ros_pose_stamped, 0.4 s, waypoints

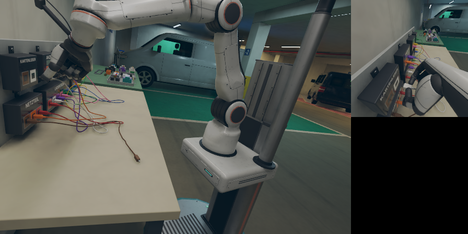R 703 -224 1047, 52 -15 -84, -31 -95 -2, 2, tips 25 50 154, 26 83 156, 9 64 89, -14 62 79, -31 60 72. Base. Camera 647 534 1210, -50 -80 -31, -86 47 18
pose: {position: {x: 0.7029, y: -0.2238, z: 1.0468}, orientation: {x: 0.947, y: -0.156, z: 0.278, w: 0.033}}
gripper: {position: 0.0022}
thumb: {thumb_x: 0.0254, thumb_y: 0.0503, thumb_z: 0.1541}
index: {index_x: 0.0255, index_y: 0.0833, index_z: 0.1559}
middle: {middle_x: 0.0094, middle_y: 0.0643, middle_z: 0.0887}
ring: {ring_x: -0.0141, ring_y: 0.0619, ring_z: 0.0788}
little: {little_x: -0.0312, little_y: 0.0600, little_z: 0.0717}
base: {forward: 0.0000, left: 0.0000, turn_left: 0.000}

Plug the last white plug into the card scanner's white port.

pose: {position: {x: 0.7080, y: -0.2254, z: 1.0480}, orientation: {x: 0.948, y: -0.152, z: 0.278, w: 0.032}}
gripper: {position: 0.0005}
thumb: {thumb_x: 0.0263, thumb_y: 0.0576, thumb_z: 0.1510}
index: {index_x: 0.0265, index_y: 0.0753, index_z: 0.1519}
middle: {middle_x: 0.0094, middle_y: 0.0643, middle_z: 0.0888}
ring: {ring_x: -0.0147, ring_y: 0.0621, ring_z: 0.0779}
little: {little_x: -0.0305, little_y: 0.0592, little_z: 0.0717}
base: {forward: 0.0000, left: -0.0001, turn_left: 0.000}
